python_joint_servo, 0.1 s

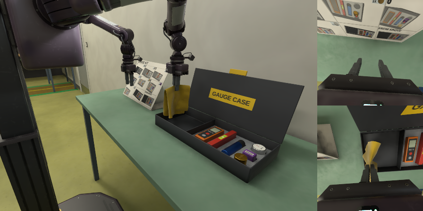R joints 106 27 -119 88 -69 15 -30, 533 -150 1007, -1 0 -100, 0 -100 0, 3. L joints 106 43 -124 105 -65 5 -31, 464 211 971, 0 0 -100, -2 -100 0, 50. Torso joints 820. Base. Camera -32 -759 1229, 56 75 -36, 80 -60 1
right.servo_j([1.848, 0.474, -2.083, 1.529, -1.196, 0.262, -0.531])
right.gripper.move(0.003)
left.servo_j([1.851, 0.747, -2.159, 1.836, -1.132, 0.092, -0.539])
left.gripper.move(0.050)
torso.move(0.820)
base.move(0.000, 0.000, 0.000)

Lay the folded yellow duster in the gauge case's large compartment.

right.servo_j([1.783, 0.455, -2.102, 1.463, -1.146, 0.235, -0.555])
right.gripper.move(0.005)
left.servo_j([1.851, 0.748, -2.159, 1.838, -1.133, 0.092, -0.538])
